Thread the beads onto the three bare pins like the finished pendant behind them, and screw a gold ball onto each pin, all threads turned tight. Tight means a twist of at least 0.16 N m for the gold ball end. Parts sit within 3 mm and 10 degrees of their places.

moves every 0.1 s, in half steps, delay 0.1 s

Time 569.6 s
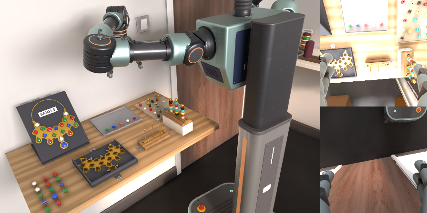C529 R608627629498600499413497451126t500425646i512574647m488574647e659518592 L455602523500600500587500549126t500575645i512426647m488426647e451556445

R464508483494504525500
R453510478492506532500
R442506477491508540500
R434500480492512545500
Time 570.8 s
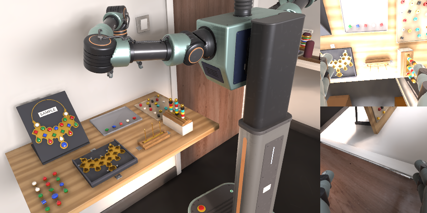C529 R571619632416552518447415495126t500425646i512574647m488574647e683550592 L455601523500600500587500549126t500575645i512426647m488426647e451556445

R517498555487562533500e537586479 Le500498500
R536516553481566525500e535592473
R549538540475564514500e530596467
R560558525469562506500e525596463
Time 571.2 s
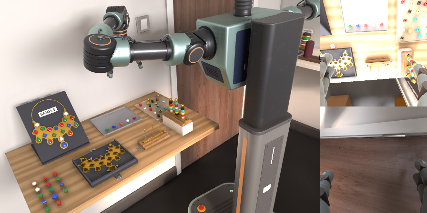C529 R575621643421540547467409523126t500425646i512574647m488574647e688563589 L455602523500600500587500549126t500575645i512426647m488426647e450556445

R567572511465556497500e517584467
R572582502460554491500e510570467
R576584494457550488500e505556474
R578584483457546483500e503548478
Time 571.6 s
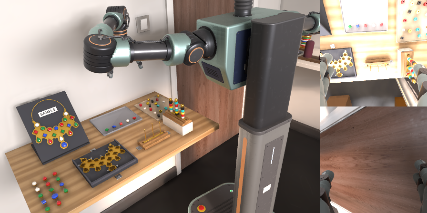C529 R590637646446557562481420557126t500425646i512574647m488574647e693582581 L455602523500600500587500549126t500575645i512426647m488426647e450556445

R575582467454542480500e502544476
R569576452452538481500e500542480
R563564444454532483500e496536485
R559558439454532483500e496534482
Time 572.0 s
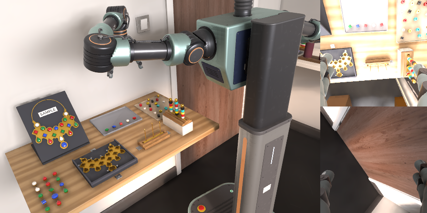C529 R605655638471581551493446584126t500425646i512574647m488574647e693591576 L455602523500600500587500549126t500575645i512426647m488426647e451556445

R551548438455530484500
R542538437459526486500
R536530439463522488500
R533524441467518487500
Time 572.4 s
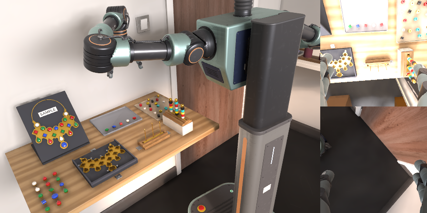C529 R616666623490597524509477597126t500425646i512574647m488574647e692599572 L455602523500600500587500549126t500575645i512426647m488426647e451556445

R527516446470514491500
R520510454475510491500
R518508461478508492500
R511504469484506495500
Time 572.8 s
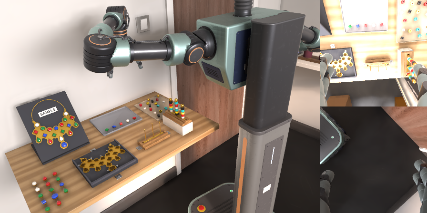C529 R620669613497600507515493599126t500425646i512574647m488574647e691601571 L455602523500600500587500549126t500575645i512426647m488426647e451556445

R508502478489504496500
R506500488
R504498495497502500500
hold
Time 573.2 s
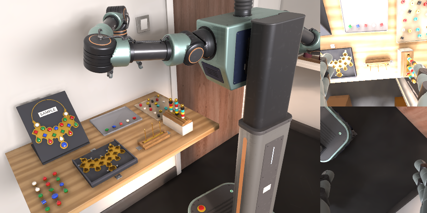C529 R622670610500600500518500598126t500425646i512574647m488574647e690604570 L455602523500600500587500549126t500575645i512426647m488426647e451556445

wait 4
R500498497
hold
hold
R502498499
R502494499 L502494499e502492499
R502486499e501486502 L502486499e502484499
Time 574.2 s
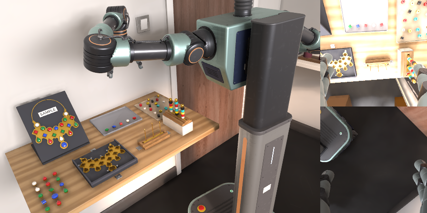C529 R622670609500600500518500598126t500425646i512574647m488574647e691603570 L455602523500600500587500549126t500575645i512426647m488426647e451556445

R502474499e501474502 L500474497e500474500
R503464498e500464500 L500464497e500464500
R502452499e501450502 L502452499e503442498
R502444499e505436509 L502446499e509420495
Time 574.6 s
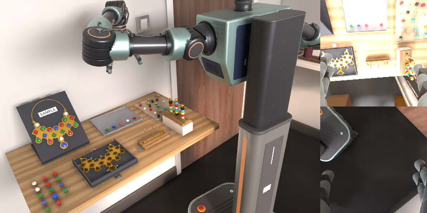C529 R622663609500600500518500598126t500425646i512574647m488574647e691598571 L455595523500600500587500549126t500575645i512426647m488426647e451551445

R502444499e505432514 L502444499e512416496
R503452498e503444508 L502450499e506436498
R502456499e500456500 L502454499e502454499
R500456497e500460500 L502456499e500460500
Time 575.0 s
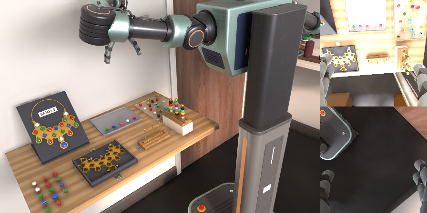C529 R622651609500600500518500598126t500425646i512574647m488574647e692582573 L455583523500600500587500549126t500575645i512426647m488426647e452533444

R500454497e500458500 L500456497e500456500
R500454497e500456500 L500454497e500456500
R502460499e499464496 L503458498e498466501
R502460499e499464496 L503458498e498464501
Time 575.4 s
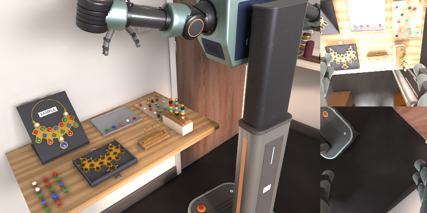C529 R622642609500600500518500598126t500425646i512574647m488574647e692573573 L455574523500600500587500549126t500575645i512426647m488426647e452524444

R502460499e499464498 L502460499e498462501
R502456499e501456502 L500456497e500454500
R502456499e501456502 L500456497e500454500
R503458498e499462498 L500460497e498462501
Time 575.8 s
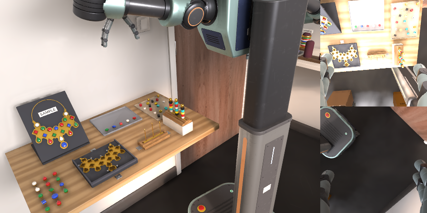C529 R622635609500600500518500598126t500425646i512574647m488574647e692567573 L455566523500600500587500549126t500575645i512426647m488426647e452518444

R500456497e499462498 L502458499e498462501
R502460499e498468494 L502460499e496468501
R502468499e493484485 L500466497e488498504
R502480499e495494486 L502480496e491508505
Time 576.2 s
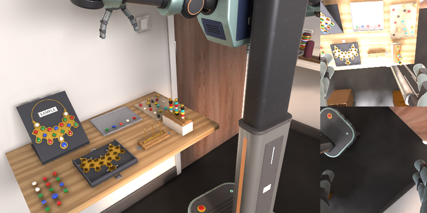C529 R622626610500600500518500598126t500425646i512574647m488574647e691558571 L455557523500600500587500550126t500575645i512426647m488426647e451510445

hold
hold
hold
hold
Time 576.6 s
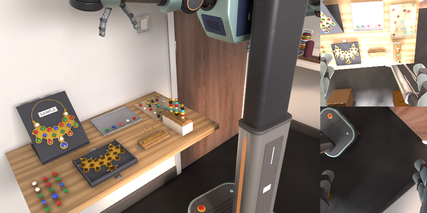C529 R622625609500600500518500598126t500425646i512574647m488574647e691558570 L455557523500600500587500549126t500575645i512426647m488426647e451511445

hold
L500496497 B500500501
B499500505
B498501512
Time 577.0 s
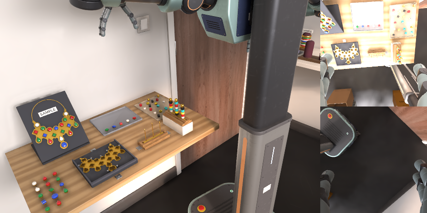C529 R622625610500600500518500598126t500425646i512574647m488574647e691558571 L455557523500600500587500550126t500575645i512426647m488426647e451510445

B497502520
B497503529
R501496494 B496503536
B494503543
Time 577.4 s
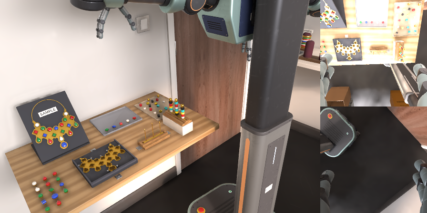C529 R614625611500600500512500599126t500425646i512574647m488574647e686558575 L454556513500600500583500555126t500575645i512426647m488426647e454510437

B493504549
B492504556
B492505563
B491505568
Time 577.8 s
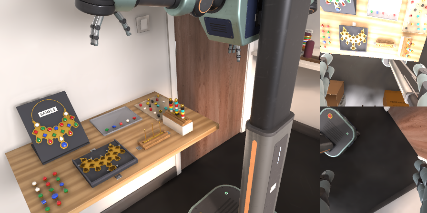C529 R596625611500600500496500600126t500425646i512574647m488574647e674557586 L452556490500600500574500567126t500575645i512426647m488426647e464510416

B491506572
B490506576
B489506581
B488506582
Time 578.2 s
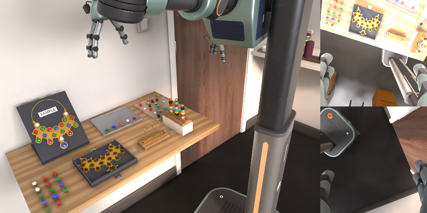C529 R571625606500600500475500597126t500425646i512574647m488574647e653558599 L456557458500600500558500582126t500575645i512426647m488426647e483510388

B488506583
L506498498 B489506585
B489506586
B488507586
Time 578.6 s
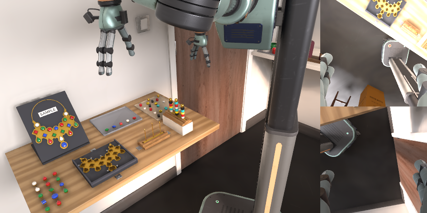C529 R545625594500600500452500588126t500425646i512574647m488574647e626557608 L470556422500600500536500593126t500575645i512426647m488426647e512510362

B488507584
B489506584
B489506581
B490506577
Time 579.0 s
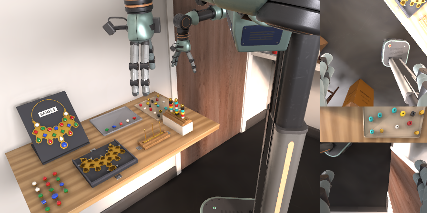C529 R522625577500600500432500573126t500425646i512574647m488574647e597558610 L492557392500600500512500599126t500575645i512426647m488426647e548510343

B490506573
B491505568
B491505563
B493504556
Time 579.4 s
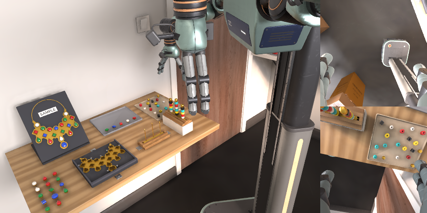C529 R506625558500600500418500557126t500425646i512574647m488574647e572558605 L516557370500600500491500600126t500575645i512426647m488426647e582510335

B494504550
B494503544
B495503536
B496502529
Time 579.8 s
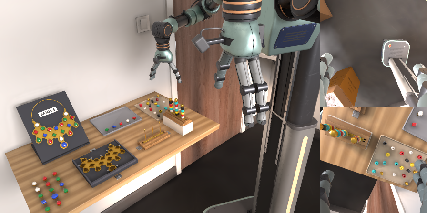C529 R497625542500600500410500544126t500425646i512574647m488574647e553558598 L536557358500600500476500597126t500575645i512426647m488426647e610510333

B497502522
B498501514
hold
hold
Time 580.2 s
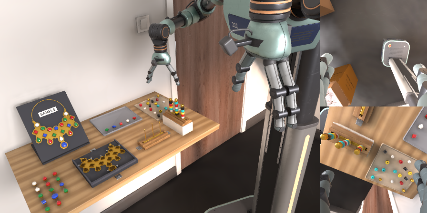C529 R496624537500600500408500540126t500425646i512574647m488574647e548558596 L542557355500600500471500596126t500575645i512426647m488426647e618510334

hold
B500500500
hold
hold
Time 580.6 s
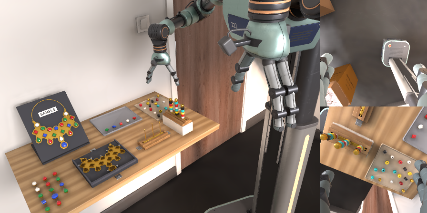C529 R495625537500600500408500540126t500425646i512574647m488574647e548558596 L542557356501600500471500596126t500575645i512426647m488426647e617510334

hold
hold
hold
hold
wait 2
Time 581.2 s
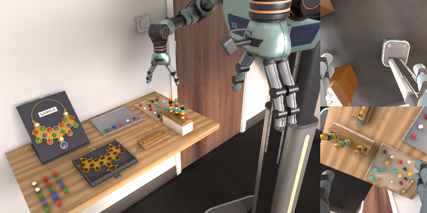C529 R495625537500600500408500540126t500425646i512574647m488574647e548558596 L542557356500600500471500596126t500575645i512426647m488426647e617510334

R494502505t500508500i500492500m500492500
R481504512t500512500i500488500m500488500
R466510519t500511500i500489500m500489500
R457514526t500509499i500490499m500490499
R449516535t500507500i500489500m500489500
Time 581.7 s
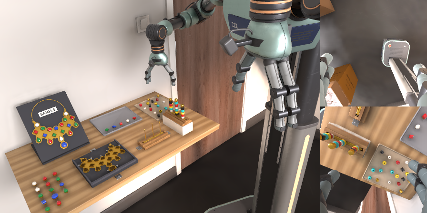C529 R491626539500600500408500540110t500436646i512563647m488563647e548561594 L542557356500600500471500596126t500575645i512426647m488426647e617509334

R448518543501498502500t500506500i500489500m500489500
R451520551t500506500i500488500m500488500
R455522556t500507500i500489497m500489497
R461520561t500507499i500490494m500490494
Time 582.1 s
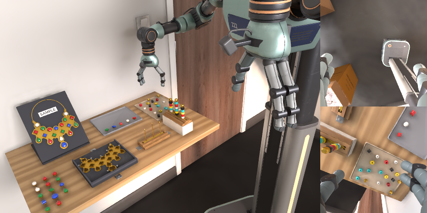C529 R479631549500600500408500539086t500445646i512548647m488548647e546566591 L542557356500600500471500596126t500575645i512426647m488426647e617509334

R468520563t500508500i500494496m500494496
R476518564t500509497i500498497m500498497
R481516560500498500500t500506497i500500499m500500499
R490512549t500504501i500495499m500495499
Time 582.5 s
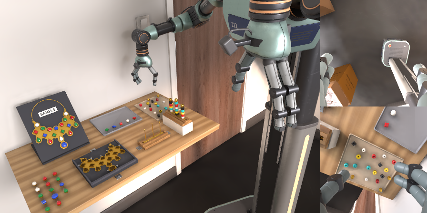C529 R473635561500600500408500539070t500453645i512540642m488540642e545563592 L542556356500600500471500596126t500575645i512426647m488426647e617509334

R494508538t500501498i500500499m500500499
R497504522t500502497i500501500m500501500
R500502510t500502496
hold
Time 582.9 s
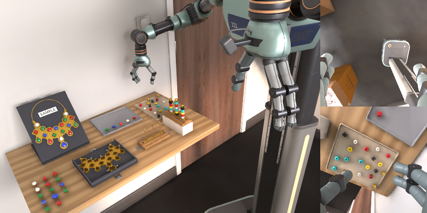C529 R471637569501600500408501538064t500458642i512539641m488539641e544561593 L542556356500600500471500596126t500575645i512426647m488426647e617509334

hold
hold
hold
R512514506500514503500t500502497i500496494m500496494
R524532514500530503500t500508492i500488489m500488489
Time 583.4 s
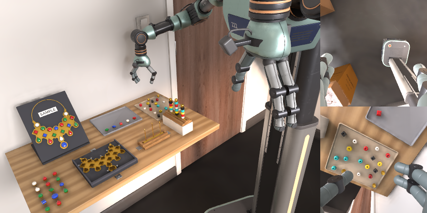C529 R470637569500600500408500539064t500459640i512540641m488540641e544561593 L542557356500600500471500596126t500575645i512426647m488426647e617509334

R537552522500548500500t500511490i500488491m500488491
R545566528500562500500t500509492i500490494m500490494
R550576532500570500500t500505496i500492498m500492498
R553580532500574500500t500503498
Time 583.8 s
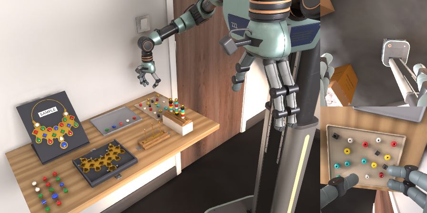C529 R478650574500600500429500570039t500470630i512526631m488526631e549561594 L542556356500600500471500596126t500575645i512426647m488426647e617509334

R553582532500574500500t500503500i500495500m500495500
R552578531501572502500t500506500i500495500m500495500
R546568527501564502500i500495500m500495500
R536552520500548500500t500504500
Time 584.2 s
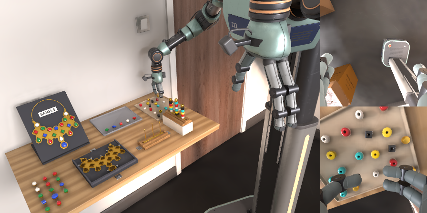C529 R489667581500600500475500597028t500475629i512520630m488520630e556568592 L542556356500600500471500596126t500575645i512426647m488426647e617509334

R521530511500530500500t500503500
R509514505500516500500t500504500
R505504504t500504500
R503500500t500502499i500497499m500497499
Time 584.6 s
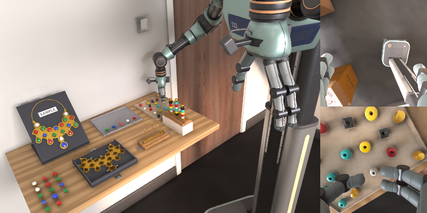C529 R492673583500600500494500600021t500480629i512517630m488517630e559571589 L542557356500600500471500596126t500575645i512426647m488426647e617509334

Rt500502500i500499500m500499500
Rt500503499i500498499m500498499
Rt500501501i500501501m500501501
R498506501
R498516501
R500522500
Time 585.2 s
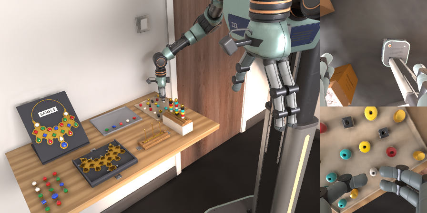C529 R492674583500600500494500600017t500482629i512516630m488516630e559572589 L542557356500600500471500596126t500575645i512426647m488426647e617509334

R500522500
R503518500
R503512500
hold
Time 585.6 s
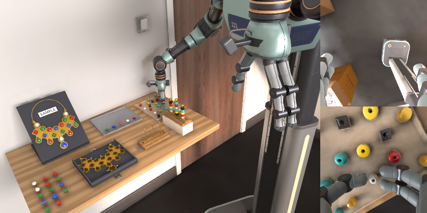C529 R492679583500600500494500600017t500482630i512517631m488517631e559577585 L542557356500600500471500596126t500575645i512426647m488426647e617509334

hold
hold
Rt500505500i500495500m500495500
hold
Rt500505500i500495500m500495500
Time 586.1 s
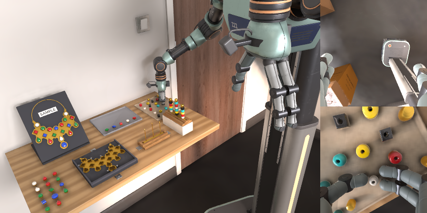C529 R492679583500600500494500600013t500484630i512515631m488515631e559577585 L542557356500600500471500596126t500575645i512426647m488426647e617509334

Rt500504500i500495500m500495500
Rt500498500i500495500m500499500
Ri500495499
Ri500495499
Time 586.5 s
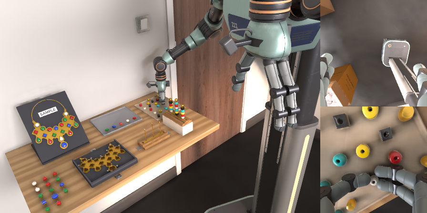C529 R492679583500600500494500600007t500486630i512509631m488512631e559577585 L542557356500600500471500596126t500575645i512426647m488426647e617509334

Rt500503498i500499499m500497498
Rt500504498
Rm500497499
R502488499500498500500t500503499
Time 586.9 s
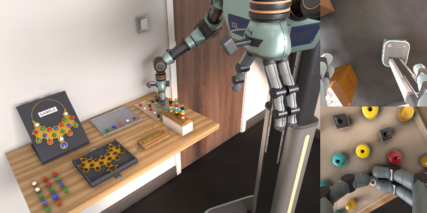C529 R492679583500600500494500600005t500487629i512507630m488511630e559577585 L542557356500600500471500596126t500575645i512426647m488426647e617509334

R502468499500494500500m500497499
R496448485500486500500
R490434457500474500500i500499499m500496498
R482436431500466500500
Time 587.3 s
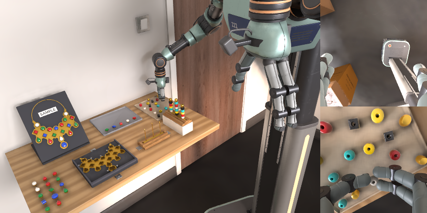C529 R491672581500600500487500599005t500487629i512507630m488511631e559573588 L542556356500600500471500596126t500575645i512426647m488426647e617509334

R475446413500462500500
R472458405500462500500
R472462405500462500500
R472460405498462501500
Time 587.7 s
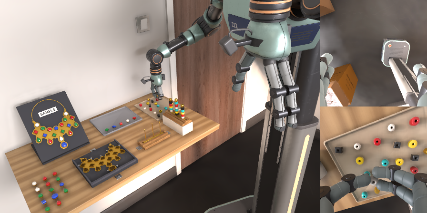C529 R486661563500600501460499592004t500487629i512506629m488511631e558574587 L542557356500600500471500596126t500575645i512426647m488426647e617509334

R472460405498462501500
R474462404499462498500
R472462402499462498500
R472462405500462500500
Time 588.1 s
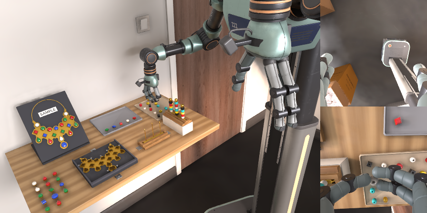C529 R479652540500600500434500575004t500487629i512506629m488511631e553590569 L542556356500600500471500596126t500575645i512426647m488426647e617509334

R471462404500462500500
R474470404500462500500
R471482401500462500500
R474494408500466500500
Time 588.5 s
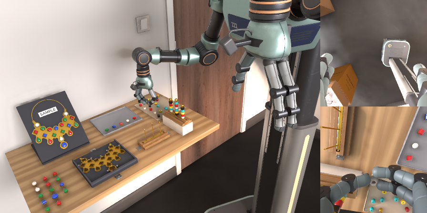C529 R474646521500600500417500556004t500487629i512506629m488511631e549598552 L542557356500600500471500596126t500575645i512426647m488426647e617509334

R479504420500470500500
R485508445500478500500
R492504473500488500500
R498502491
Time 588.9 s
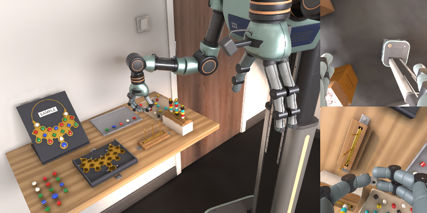C529 R469647506500600500408500539004t500487629i512506629m488511631e544602530 L542557355500600500471500596126t500575645i512426647m488426647e617509334

hold
R501500502498500501500
hold
hold
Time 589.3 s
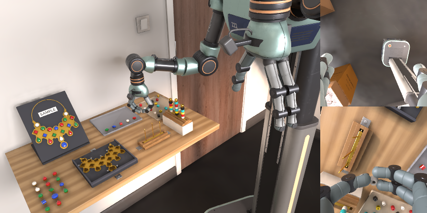C529 R469647506500600500408500538004t500487629i512506629m488511631e544602529 L542556356500600500471500596126t500575645i512426647m488426647e617510334

R503506488
R507516469
R511526449500498500500
R511534436
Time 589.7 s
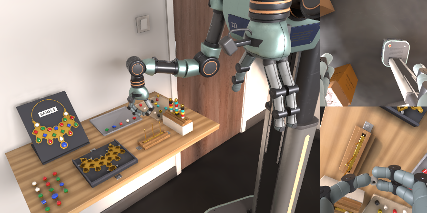C529 R470650501500600499408500538004t500487629i512506629m488511631e545602526 L542557356500600500471500596126t500575645i512426647m488426647e617509334

R509534437
R508526451
R505516471
R503508488
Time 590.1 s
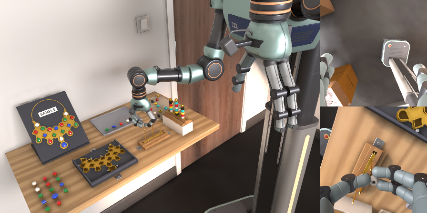C529 R471657488500600500407500538004t500487629i512506629m488511631e547602513 L542557355500600500471500596126t500575645i512426647m488426647e617509334

hold
hold
hold
hold
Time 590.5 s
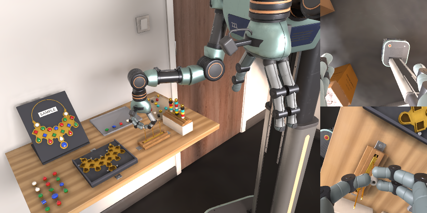C529 R471657488500600500407500538004t500487629i512506629m488511631e547602512 L542557356500600500471500596126t500575645i512426647m488426647e617509334

R504502502
R504506502
R502510503
R502514503
R502520503
